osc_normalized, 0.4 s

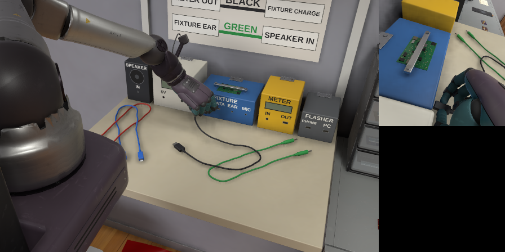R 633 -90 27, 37 -1 -93, -23 -97 -8, 2, tips 16 34 106, 18 58 108, 6 45 62, -10 43 55, -22 42 51. Base. Camera -256 -306 579, 80 23 -55, 28 -96 1

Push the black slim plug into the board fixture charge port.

[0.015, -0.001, 0.002, -0.059, 0.011, 0.005, 1.00, 0.000, 0.000, 0.000, 0.000, 0.000, 0.000, 0.000, 0.000, 0.000, 0.000, 0.000, 0.000, 0.000, 0.000, 0.000, 0.000, 0.000, 0.000]
